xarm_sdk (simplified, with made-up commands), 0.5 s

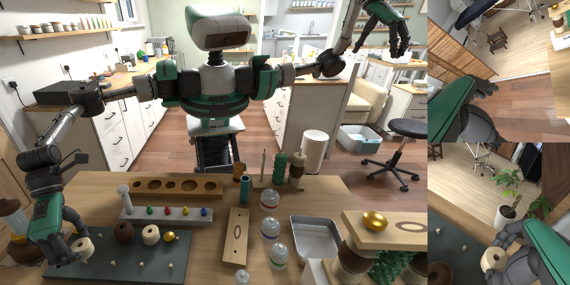R 604 -428 81, 2 30 -95, 100 -8 -1, 36, tips 15 21 124, 24 72 125, 6 72 125, -10 40 61, -21 40 55. L 342 447 431, 0 0 -100, -95 -30 0, 96, tips 15 12 123, 21 -106 124, 4 -106 125, -13 -107 122, -28 -104 102. Base. Camera 949 -157 530, -85 13 -51, 17 99 -2
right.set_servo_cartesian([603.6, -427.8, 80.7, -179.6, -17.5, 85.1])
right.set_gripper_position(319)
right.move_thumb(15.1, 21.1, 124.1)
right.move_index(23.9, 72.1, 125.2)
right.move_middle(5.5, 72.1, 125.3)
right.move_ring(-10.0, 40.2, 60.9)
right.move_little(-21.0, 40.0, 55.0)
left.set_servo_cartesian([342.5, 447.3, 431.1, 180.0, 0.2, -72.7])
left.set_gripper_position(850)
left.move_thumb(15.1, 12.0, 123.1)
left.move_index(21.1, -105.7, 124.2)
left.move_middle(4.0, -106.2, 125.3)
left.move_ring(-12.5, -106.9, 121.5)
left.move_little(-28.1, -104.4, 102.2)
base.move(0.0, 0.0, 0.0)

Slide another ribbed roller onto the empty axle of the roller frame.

right.set_servo_cartesian([562.9, -329.9, 119.2, -179.9, -17.8, 91.3])
right.set_gripper_position(188)
right.move_thumb(17.0, 45.6, 117.4)
right.move_index(22.4, 58.9, 122.3)
right.move_middle(5.4, 59.0, 121.3)
right.move_ring(-10.0, 41.2, 57.3)
right.move_little(-21.4, 41.0, 51.2)
left.set_servo_cartesian([342.1, 447.6, 431.1, 180.0, 0.2, -72.7])
base.move(0.1, 0.1, 0.0)
